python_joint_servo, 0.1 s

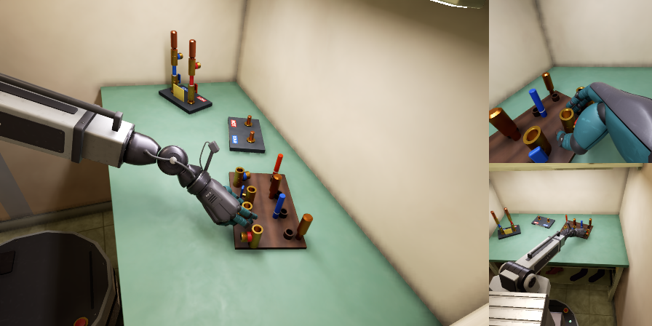R joints 22 74 57 -42 -23 110, 692 -293 57, 73 7 -68, 9 -100 0, 46, tips 15 18 122, 24 78 123, 6 78 123, -8 31 78, -18 32 70. Torso joints 634. Base. Camera 422 -683 605, 40 66 -64, 90 -41 15
arm.servo_j([0.392, 1.283, 0.057, -0.725, -0.406, 1.918])
arm.gripper.move(0.046)
arm.move_thumb(0.015, 0.018, 0.122)
arm.move_index(0.024, 0.078, 0.123)
arm.move_middle(0.006, 0.078, 0.123)
arm.move_ring(-0.008, 0.031, 0.078)
arm.move_little(-0.018, 0.032, 0.070)
torso.move(0.634)
base.move(0.000, 0.000, 0.000)

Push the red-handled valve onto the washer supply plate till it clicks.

arm.gripper.move(0.037)
arm.move_thumb(0.015, 0.023, 0.122)
arm.move_index(0.023, 0.073, 0.123)
arm.move_middle(0.006, 0.073, 0.123)
arm.move_little(-0.017, 0.032, 0.071)
